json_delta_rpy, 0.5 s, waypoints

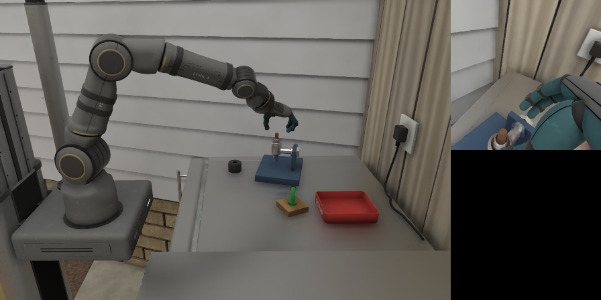R 561 189 156, -1 51 -86, 100 0 -1, 48, tips 13 9 105, 18 70 106, 3 70 105. Base. Camera 423 -787 501, -2 92 -39, 100 1 -1

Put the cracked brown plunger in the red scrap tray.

{"arm": {"position": {"x": -0.2, "y": 9.2, "z": -16.7}, "rotation": {"roll": 0.1, "pitch": -0.1, "yaw": 0.1}, "grip": 0.39, "thumb": {"thumb_x": 0.0, "thumb_y": 8.0, "thumb_z": 0.0}, "index": {"index_x": 0.0, "index_y": -7.0, "index_z": 0.0}, "middle": {"middle_x": 0.0, "middle_y": -6.0, "middle_z": 0.0}}}
